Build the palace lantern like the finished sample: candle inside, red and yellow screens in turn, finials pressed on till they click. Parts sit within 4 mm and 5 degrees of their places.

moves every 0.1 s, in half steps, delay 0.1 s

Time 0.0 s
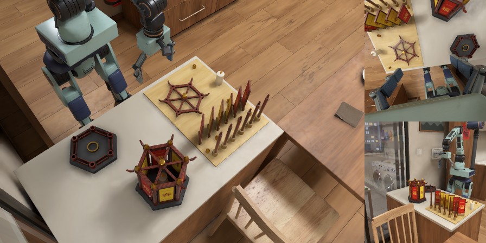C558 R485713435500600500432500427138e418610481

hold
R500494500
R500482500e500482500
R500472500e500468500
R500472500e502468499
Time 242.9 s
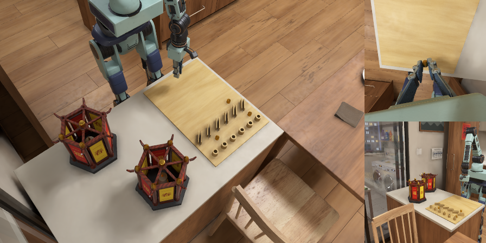C558 R505769480502600500457501410017e477617497

R440466415499512503500e432490481
R440464415500512500500e434492482
R439464414500510500500e441494488
R439466414500510500500
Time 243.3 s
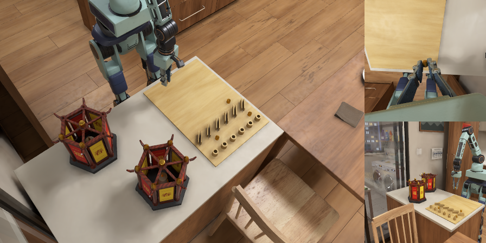C558 R493761462501600500450500414017e462615492

R441466417498510501500
R440464415498510501500
R441466417498510501500
R440466415500510500500
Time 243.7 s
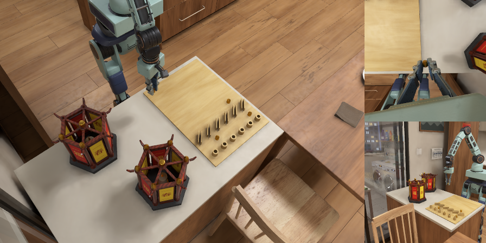C558 R480753443501600500443500418017e452615490

R440466415500510500500
R440466415498510501500
R440466415498510501500
R442464414498510501500
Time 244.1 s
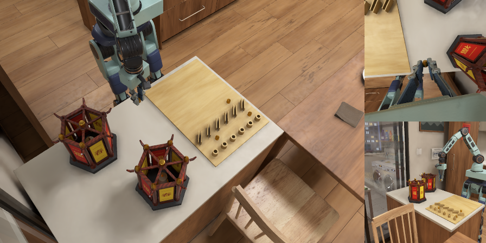C558 R467746425501600500437501422017e445617486

R442466414498510501500
R440466415498510501500
R440466415498510501500
R441466417498510501500
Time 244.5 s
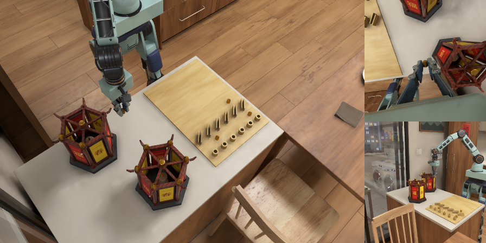C558 R454738406501600500432500427017e440623480

R446470424500510500500
R458484438498508501500
R468500455498506501500
R484514475
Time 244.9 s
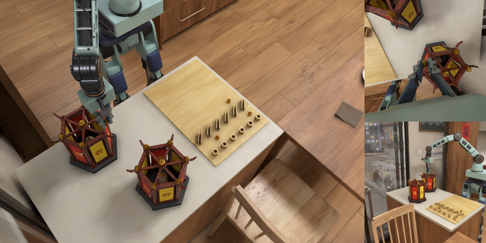C558 R443732390501600500427501432017e437631472

R493522490
R499518498
R503510501
hold
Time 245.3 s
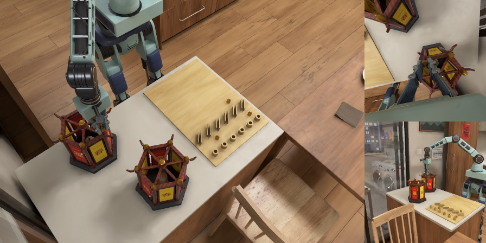C558 R440736386501600499426500433017e436635469

R500500500
hold
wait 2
R499506498
R496512497
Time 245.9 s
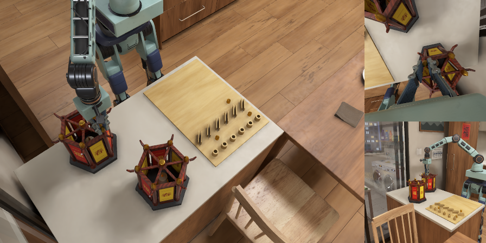C558 R440736386501600499426500433017e436635469

R497516499
R498514501
R500516500
R500518500
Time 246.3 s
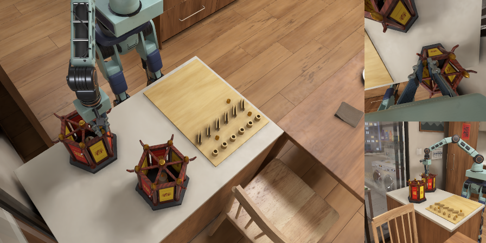C558 R440739386501600499426500433017e436636468

hold
hold
hold
R500502500
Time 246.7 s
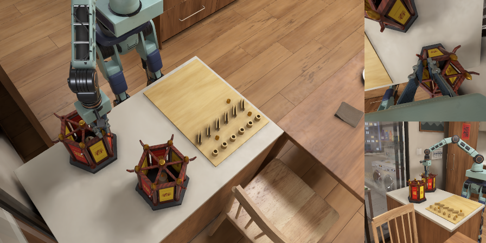C558 R440741386501600499426500433017e436637467

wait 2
R500510500
R499520503
R500528504
R500536504
R499534503
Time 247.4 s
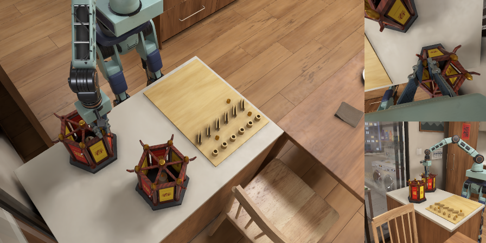C558 R440742386501600498426499433017e436637467

R499532503
R498522501
R500510500
R500500500
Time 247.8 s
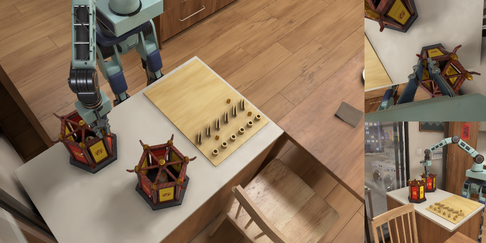C558 R440742386501600499426500433017e436637467

R500492500
R499488498
R499490498
hold
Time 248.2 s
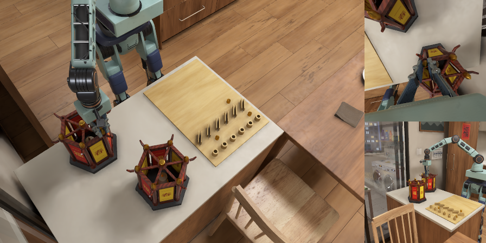C558 R440740386501600499426500433017e436636467

hold
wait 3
R500494500
R500490500
R500498500
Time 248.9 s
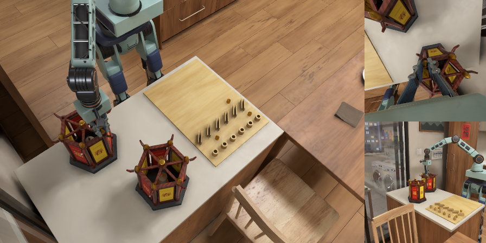C558 R440739386501600499426500433017e436636468

R500510500
R500516500
R500514500500500500510
R500508500500500500507
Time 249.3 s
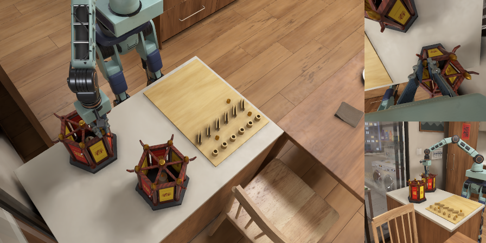C558 R440741386501600499426500433017e436637467

hold
hold
R500500500
R500488500
R500474500
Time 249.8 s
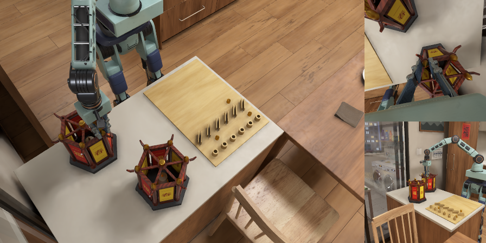C558 R440741386501600499426500433024e436637467

R502466499
R502470499
hold
R500496500
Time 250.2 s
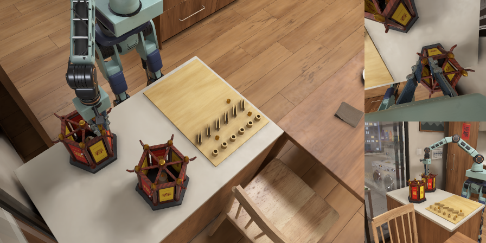C558 R440735386501600499426500433024e436635469

hold
R500500500500500500476
hold
hold
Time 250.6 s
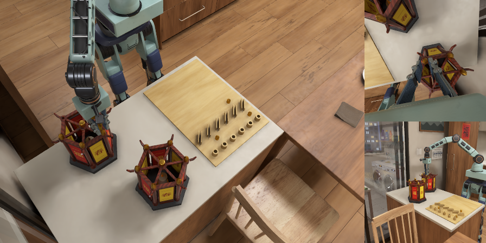C558 R440735386501600499426500433019e436635469

hold
hold
hold
R498508501
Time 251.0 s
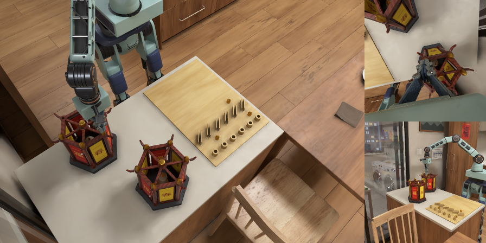C558 R440735386501600499426500433000e436635469

R499524503
R500536504e492510493
R501550506
R500554504
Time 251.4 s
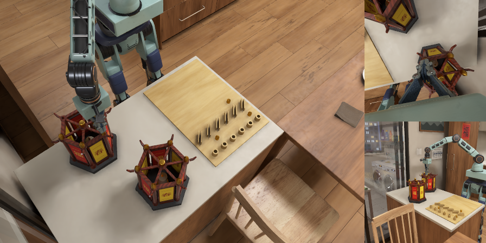C558 R440736386501600497426499433000e435635469

R499556507
R500548504
R500532504
R499518503
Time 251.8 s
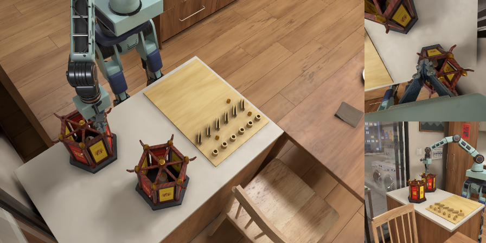C558 R440736386501600497426498433000e435635469

R500504500
R500498500503500501518
R500498500
R500498500
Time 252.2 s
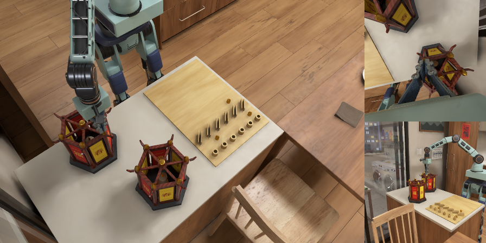C558 R440735386500600499426500433009e435635469

R500502500
hold
hold
R500506500
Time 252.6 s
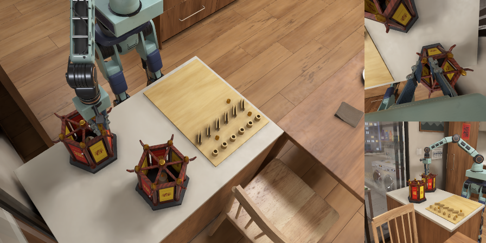C558 R440735386500600499426500433024e435635469

R500518500
R500528500
R498528501
R498520501
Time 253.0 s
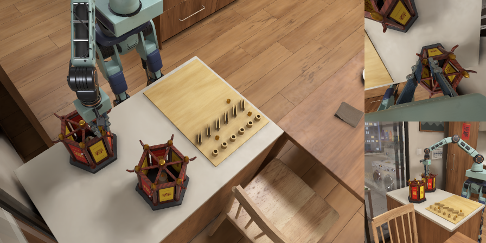C558 R440739386500600499426500433024e435636468

R500510500
hold
hold
R500500500500500500485
hold
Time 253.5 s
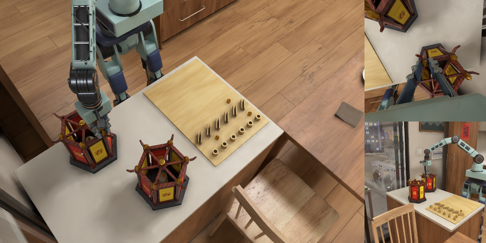C558 R440741386500600499426500433024e435637467

hold
hold
hold
hold
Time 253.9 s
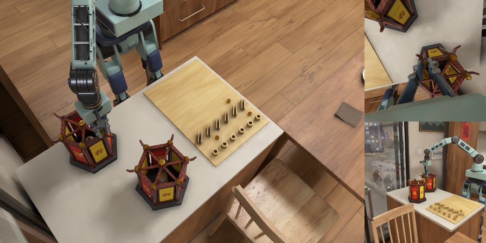C558 R440741386500600499426500433017e435637467

R500498500
R500492500
R500490500
R500492500
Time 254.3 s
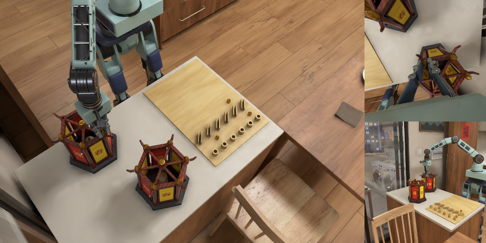C558 R440741386500600499426500433017e435637467

hold
hold
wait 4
R500504500
R500508500500500500510
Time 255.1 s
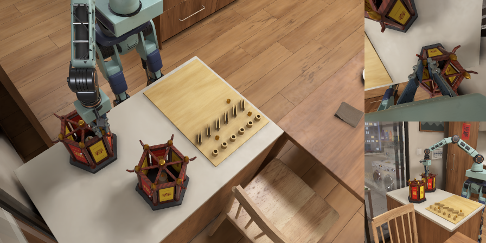C558 R440740386500600499426500433017e435636467

R500508500
hold
hold
hold
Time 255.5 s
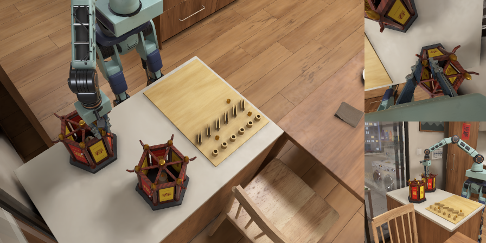C558 R440741386500600499426500433027e435637467

hold
R500484500
R500468500
R507456501
R517456503
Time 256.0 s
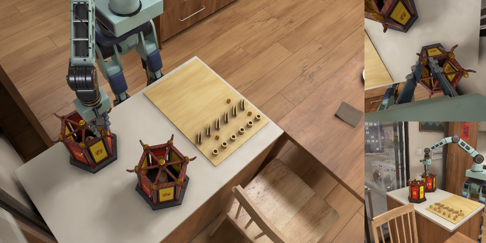C558 R440737386500600499426500433027e435636468

R544470510
R571490515499500498500
R593502518
R601510523499500498503
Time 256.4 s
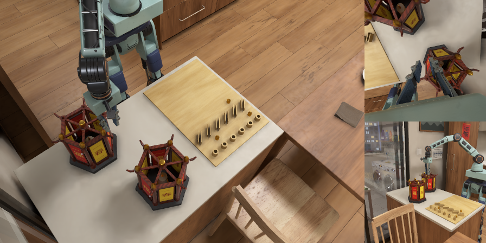C558 R451732388501600498426500433027e439632471

R603522522
R601532521
R601542521
R599544522499500498500
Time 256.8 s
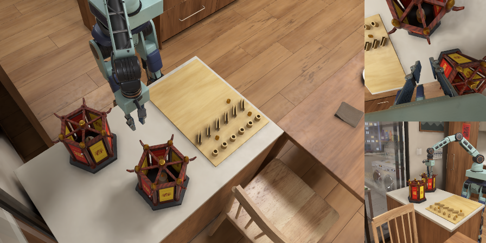C558 R474737393502600498426500433030e449631471

R596546521
R596546521498500496500
R598546520
R596544521499500498503e544526490
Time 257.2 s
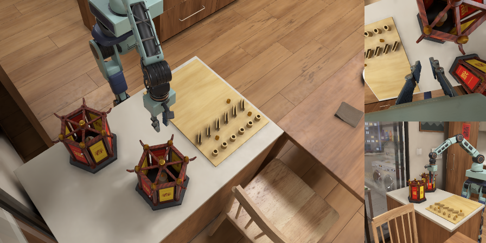C558 R495747398503600497426501433030e459634470

R598546520497500499500e549530490
R597546518
R598546520499500498500
R596546521
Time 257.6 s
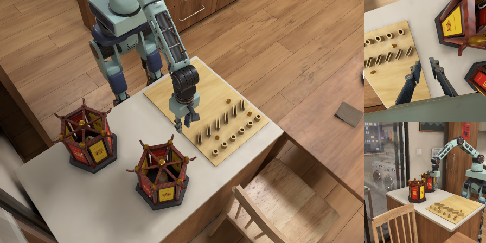C558 R516757403503600497426500433030e471641468

R596546521498500496500
R598546520
R598544520
R593546520497500499500
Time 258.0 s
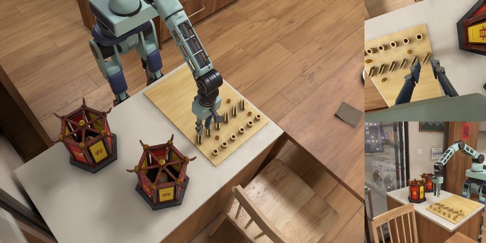C558 R537767408504600497426501433033e483651467

R574548516
R552546513
R527538505
R510530502
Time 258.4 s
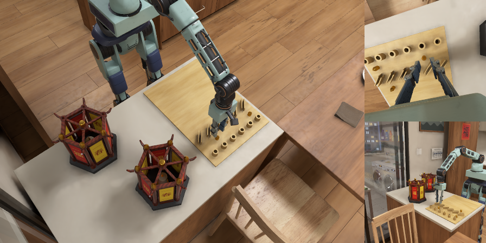C558 R552777411504600496425501433033e495663468

R502518499
R500508500499500498500
hold
hold
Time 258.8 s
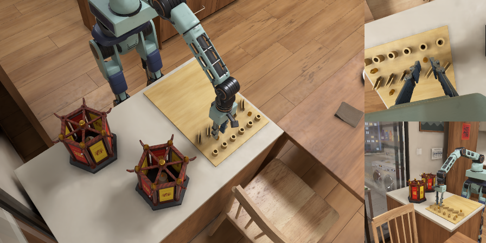C558 R552780411505600495425501433033e496666468

hold
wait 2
R500510500
R502522499
R502536499
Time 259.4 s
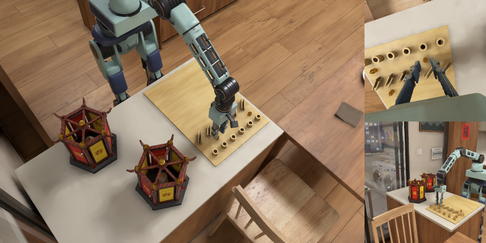C558 R552782411505600495425501433033e496666468

R500540500
R500532500
R500522500
hold
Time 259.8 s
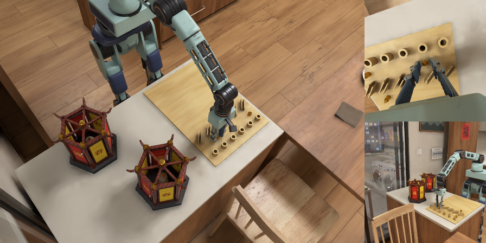C558 R553789411505600495425501433033e497672467

R498504501
R500500500
R500500500500500500476
hold
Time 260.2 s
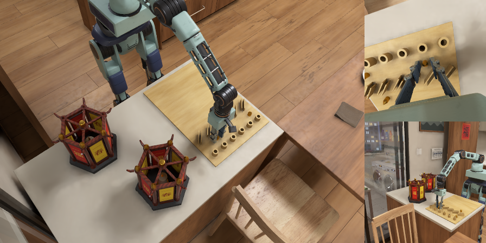C558 R552790411505600495425501433033e497673467

hold
hold
hold
hold
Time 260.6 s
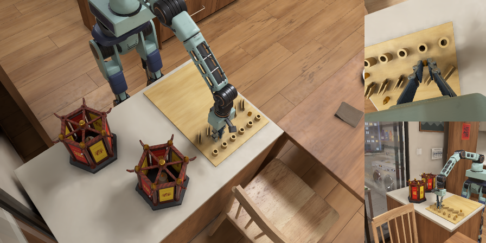C558 R552790411505600495425501433017e497673467

hold
hold
R500486500
R498470501
R487456500
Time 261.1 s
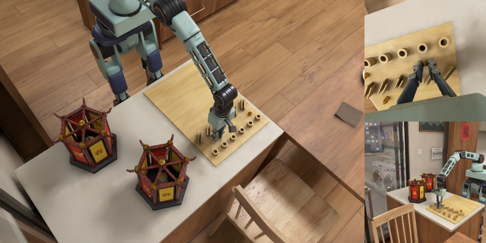C558 R552789411505600495425501433016e497672467

R470452497500502500500
R440454495500504500500
R418458494500506500500
R403456495502506499500
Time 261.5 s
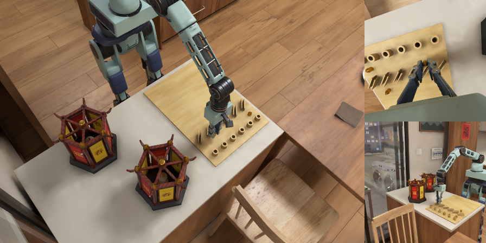C558 R546779411505600495425501434016e492661468

R401456496503506501500
R402456493501508502500
R400458494501508502500
R400458494501506502500
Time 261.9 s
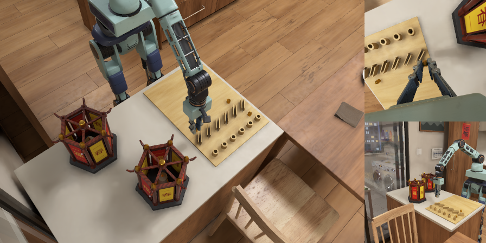C558 R524770409505600494421501438016e479646468

R400458494501506502500
R401456496501506502500
R401456496503506501500
R402456493503508501500e436464515
